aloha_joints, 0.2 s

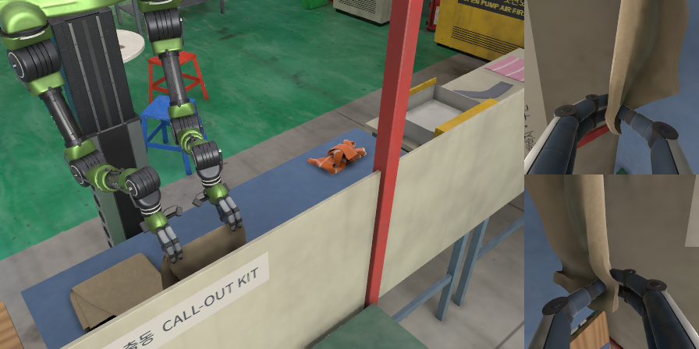R joints -9 20 95 -2 -104 9, 692 -142 326, 76 0 -64, 64 0 76, 0, tips 0 -13 142, 12 4 145, -12 4 145. L joints -18 22 91 -3 -103 16, 693 64 327, 77 0 -64, -64 1 -77, 0, tips 0 10 142, 12 -7 145, -12 -8 145. Torso joints 818. Base. Camera 1673 -523 1367, -65 47 -60, 61 79 -4
[-0.310, 0.391, 1.580, -0.055, -1.802, 0.286, 0.00, 0.000, 0.010, 0.142, 0.012, -0.007, 0.145, -0.012, -0.008, 0.145, -0.164, 0.344, 1.652, -0.031, -1.823, 0.156, 0.00, 0.000, -0.013, 0.142, 0.012, 0.004, 0.145, -0.012, 0.004, 0.145, 0.818, 0.000, 0.000, 0.000]

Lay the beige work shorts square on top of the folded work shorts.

[-0.310, 0.391, 1.581, -0.055, -1.802, 0.286, 0.00, 0.000, -0.015, 0.127, 0.012, 0.017, 0.133, -0.012, 0.015, 0.133, -0.163, 0.344, 1.653, -0.031, -1.823, 0.156, 0.00, 0.000, 0.013, 0.127, 0.012, -0.017, 0.132, -0.012, -0.019, 0.132, 0.818, -0.003, -0.015, 0.001]
